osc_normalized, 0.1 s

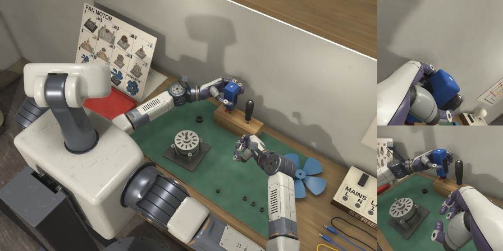R 455 -195 982, -24 66 -71, 94 35 0, 4, tips 17 33 106, 18 61 108, 6 43 74, -10 40 66, -22 39 59. L 659 -66 996, 4 -100 -5, -99 -4 -14, 64, tips 15 -8 124, 21 -86 125, 4 -87 125, -12 -87 122, -26 -83 111. Base. Camera -198 -523 2085, 47 38 -80, 60 -80 -2

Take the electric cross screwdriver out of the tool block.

[0.000, 0.000, 0.000, 0.000, 0.000, 0.000, 0.90, 0.000, 0.000, 0.000, 0.000, 0.000, 0.000, 0.000, 0.000, 0.000, 0.000, 0.000, 0.000, 0.000, 0.000, 0.000, 0.000, -0.034, -0.001, 0.000, 0.000, 0.000, -0.33, 0.000, 0.000, 0.000, 0.000, 0.000, 0.000, 0.000, 0.000, 0.000, 0.000, 0.000, 0.000, 0.000, 0.000, 0.000, 0.000, 0.000, 0.000]
